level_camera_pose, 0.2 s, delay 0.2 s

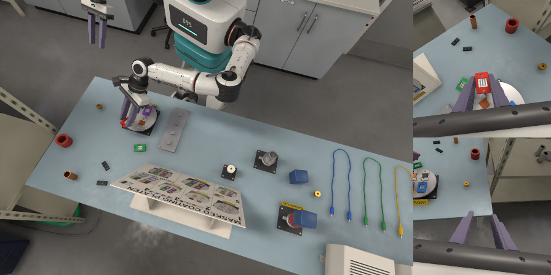R -467 719 774, -27 82 -50, -88 0 48, 44. L -303 787 416, -42 82 -39, -67 1 75, 33. Base. Camera 910, 4 92 40, 100 -4 0
R383680444473582450412500548044 L424697354458582461433501575033 B500500500

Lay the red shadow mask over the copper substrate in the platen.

L432694359476582447409501541000
